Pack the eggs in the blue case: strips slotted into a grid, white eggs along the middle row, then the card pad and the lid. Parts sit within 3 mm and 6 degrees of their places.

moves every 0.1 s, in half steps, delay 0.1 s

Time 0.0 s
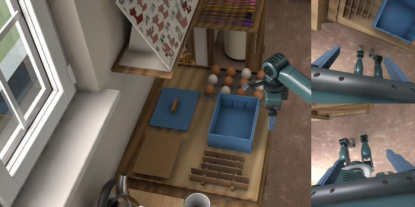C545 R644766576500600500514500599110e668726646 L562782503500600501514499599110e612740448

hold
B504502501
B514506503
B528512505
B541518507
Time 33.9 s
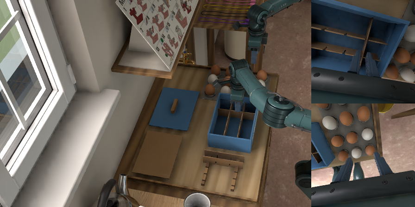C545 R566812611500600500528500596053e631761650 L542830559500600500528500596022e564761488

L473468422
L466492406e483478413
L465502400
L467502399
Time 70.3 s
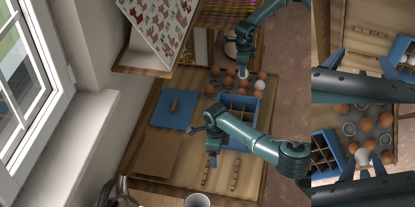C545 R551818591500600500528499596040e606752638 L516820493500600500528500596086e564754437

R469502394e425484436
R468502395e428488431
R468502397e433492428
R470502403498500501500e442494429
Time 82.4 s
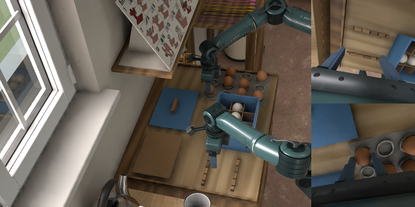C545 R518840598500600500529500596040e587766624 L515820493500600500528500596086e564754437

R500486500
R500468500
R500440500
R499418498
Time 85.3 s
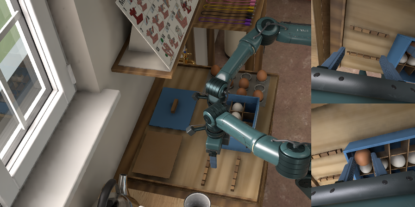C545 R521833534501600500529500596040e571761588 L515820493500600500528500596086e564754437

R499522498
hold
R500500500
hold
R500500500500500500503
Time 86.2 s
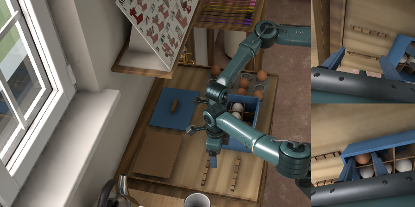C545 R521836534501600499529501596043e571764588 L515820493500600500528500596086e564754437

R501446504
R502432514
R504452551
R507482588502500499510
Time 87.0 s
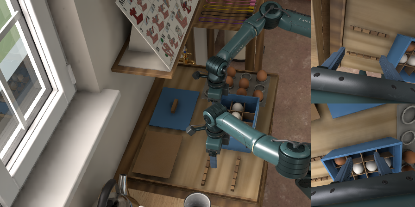C545 R523824561500600499529501596053e579757610 L516820493500600500528500596086e564754437

R507502612
R506498608
R508500608
R509500610
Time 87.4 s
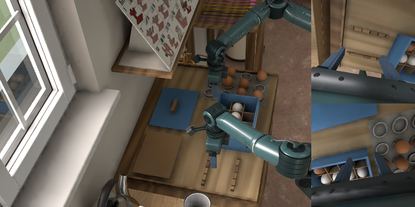C545 R524824584500600499529501596053e588757624 L515820493500600500528500596086e564754437

R507500612
R507500610
R507500610e535504534
R508504608502500499500e533500528
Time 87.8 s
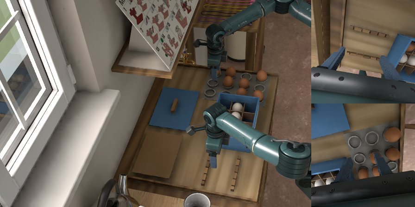C545 R526825608500600499529501596053e597759633 L516820493500600500528500596086e564754437

R507512602e526512524
R507524588e520518519
R505534559
R503532530
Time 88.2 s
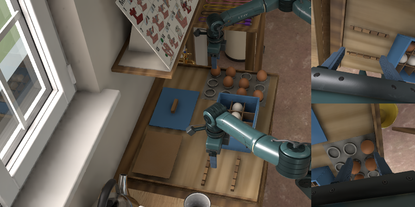C545 R527829626500600499529501596053e601762637 L516820493500600500528500596086e564754437

R501520510
hold
hold
hold
R498516501
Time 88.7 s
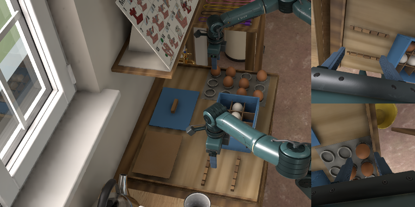C545 R527832628500600500529500596053e601763637 L515820493500600500528500596086e564754437

R496532501
R498540501
R500534500
R500520500
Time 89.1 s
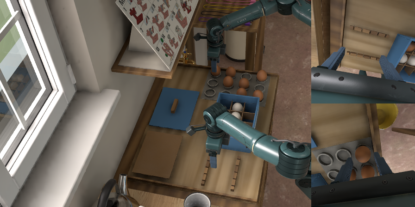C545 R527837628500600500529500596053e600765637 L515820493500600500528500596086e564754437

hold
hold
R500500500500500500484
hold
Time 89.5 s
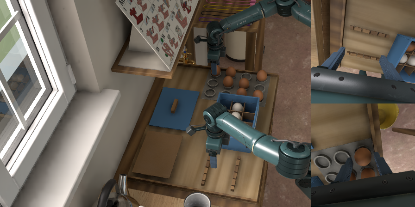C545 R527840628500600500529500596052e600767636 L515820493500600500528500596086e564754437

hold
hold
R500496500
R500486500
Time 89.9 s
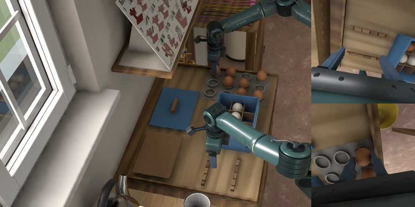C545 R527840628500600500529500596040e600767636 L515820493500600500528500596086e564754437

R500468500
R500440500
R499418496
R499412482
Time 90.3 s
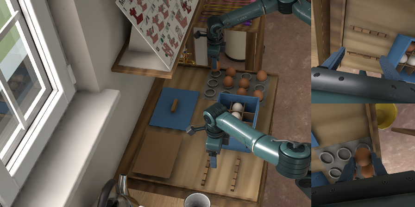C545 R527828628500600500529500596040e601762637 L515820493500600500528500596086e564754437

R497424461e497462490
R496456428
R496484399
R496502387
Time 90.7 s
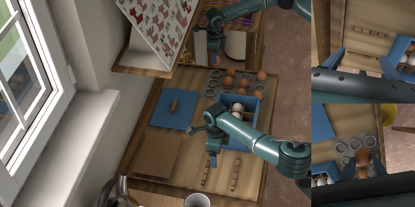C545 R526818614500600500529500596040e599757634 L516820493500600500528500596086e564754437

R495504383
R495502383e464486461
R497502382
R496502387
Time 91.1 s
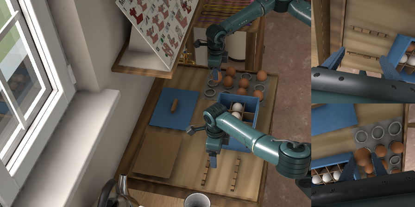C545 R526818589500600501529499596040e591754626 L515820493500600500528500596086e564754437

R497502382498500501500
R496502385
R496502387e461494436
R495502389e461496430
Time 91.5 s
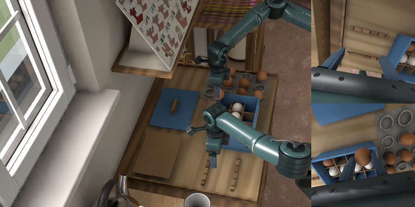C545 R525819565500600500529500596040e582754613 L515820493500600500528500596086e564754437

R496500393e464496427
R496502416498500499500e475500443
R497500447
R499500475
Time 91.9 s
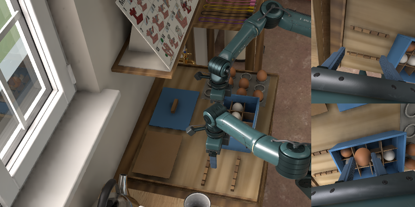C545 R525819547501600499529500596040e576754601 L515821493500600500528500596086e564754437

hold
hold
hold
hold
R500516500
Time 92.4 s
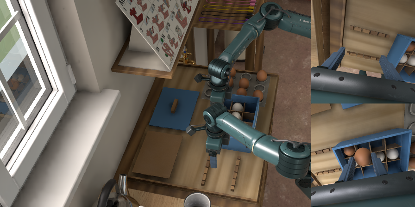C545 R525819546501600499529501596040e576754600 L515820493500600500528500596086e564754437

R500534500
R500560500
R498574501
R500570500
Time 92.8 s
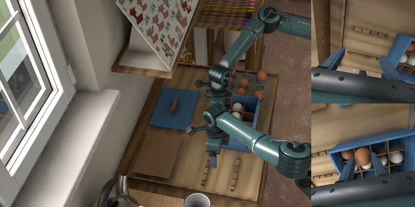C545 R525831546501600499529500596040e574759600 L515820493500600500528500596086e564754437

R500552500
R500526500
R500510500
R500500500
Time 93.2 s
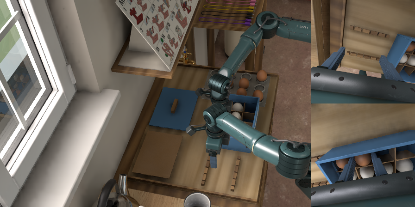C545 R524837546501600499529501596040e574763599 L516820493500600500528500596086e564754437

hold
R500500500500500500510
R500500500500500500503
R500498500
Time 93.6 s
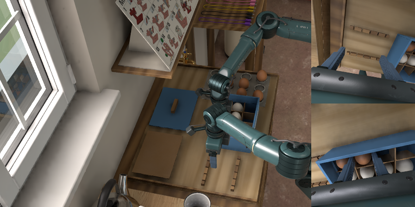C545 R524837546501600499529501596050e574763600 L516820493500600500528500596086e564754437

R500490500
R500472500
R500442500
R502426506
